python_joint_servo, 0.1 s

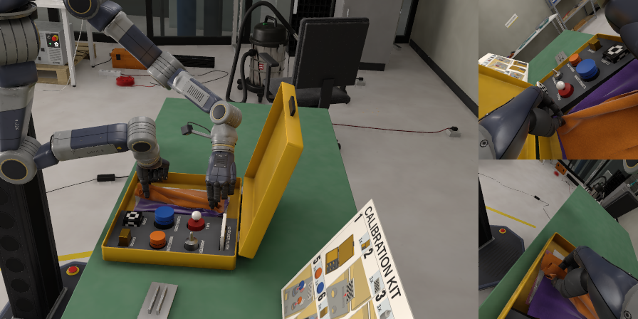R joints 45 -4 -54 104 26 -97 -80, 317 -74 41, 1 -14 -99, -4 99 -14, 0, tips 15 40 123, 16 55 124, 7 45 63, -10 43 56, -22 41 51. L joints 1 49 -63 50 78 -55 -59, 503 -109 51, 0 -7 -100, -4 100 -7, 0, tips 11 -45 122, 17 -53 124, 7 -45 63, -10 -43 56, -22 -42 51. Torso joints 664. Base. Camera 629 -1108 771, -6 86 -50, 99 10 6
right.servo_j([0.789, -0.075, -0.943, 1.807, 0.447, -1.687, -1.390])
right.gripper.move(0.000)
right.move_thumb(0.015, 0.040, 0.123)
right.move_index(0.016, 0.055, 0.124)
right.move_middle(0.007, 0.045, 0.063)
right.move_ring(-0.010, 0.043, 0.056)
right.move_little(-0.022, 0.041, 0.051)
left.servo_j([0.024, 0.861, -1.107, 0.880, 1.360, -0.954, -1.023])
left.gripper.move(0.000)
left.move_thumb(0.011, -0.045, 0.122)
left.move_index(0.017, -0.053, 0.124)
left.move_middle(0.007, -0.045, 0.063)
left.move_ring(-0.010, -0.043, 0.056)
left.move_little(-0.022, -0.042, 0.051)
torso.move(0.664)
base.move(0.000, 0.000, 0.000)

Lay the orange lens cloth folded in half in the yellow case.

right.servo_j([0.792, -0.081, -0.934, 1.803, 0.442, -1.687, -1.407])
right.move_thumb(0.019, 0.070, 0.108)
right.move_index(0.022, 0.027, 0.109)
right.move_ring(-0.010, 0.043, 0.057)
left.servo_j([0.006, 0.859, -1.101, 0.860, 1.363, -0.939, -1.033])
left.move_thumb(0.019, -0.071, 0.108)
left.move_index(0.022, -0.025, 0.108)
left.move_little(-0.022, -0.042, 0.052)
